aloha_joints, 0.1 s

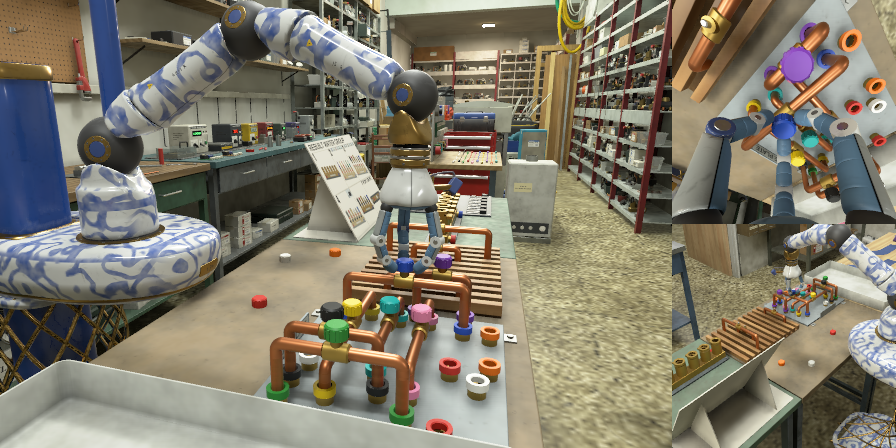R joints -17 49 -31 74 22 63 60, 623 -19 99, -1 -5 -100, 27 -96 4, 29, tips 0 -22 147, 19 11 147, -20 12 146. Torso joints 592. Base. Camera 738 -719 338, -30 92 -24, 95 31 -1
[-0.296, 0.853, -0.534, 1.292, 0.391, 1.107, 1.044, 0.20, 0.000, -0.022, 0.147, 0.019, 0.011, 0.147, -0.020, 0.012, 0.146, 0.592, 0.000, 0.000, 0.000]

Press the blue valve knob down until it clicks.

[-0.296, 0.854, -0.534, 1.291, 0.391, 1.107, 1.044, 0.26, 0.000, -0.026, 0.147, 0.023, 0.013, 0.147, -0.022, 0.013, 0.146, 0.591, 0.000, 0.000, 0.000]
